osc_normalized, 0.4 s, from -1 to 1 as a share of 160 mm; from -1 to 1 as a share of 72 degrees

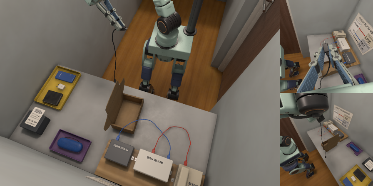R 327 -181 589, 40 71 -58, 90 -18 39, 15. Base. Camera 888 78 1173, -42 -14 -90, -26 97 -3

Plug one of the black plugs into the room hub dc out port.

[0.070, 0.502, 0.068, 0.048, 0.098, 0.000, 1.00, 0.000, 0.000, 0.000]
